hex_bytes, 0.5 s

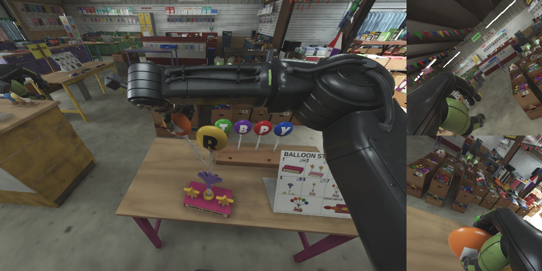R -92 255 387, -9 97 23, 32 -19 93, 40, tips 14 17 124, 21 72 125, 4 72 125, -12 71 122, -28 69 109. L -540 179 454, -9 76 64, 11 64 -76, 22, tips 16 -28 125, 24 -65 126, 6 -66 125, -10 -40 66, -21 -39 60. Base. Camera 699, 0 63 78, 100 0 0

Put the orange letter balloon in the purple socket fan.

8347B6806800800800BC580C800801800800800800800800800800800800800800800800800800800800C4B800800800800800800800800800800800800800800800800800800
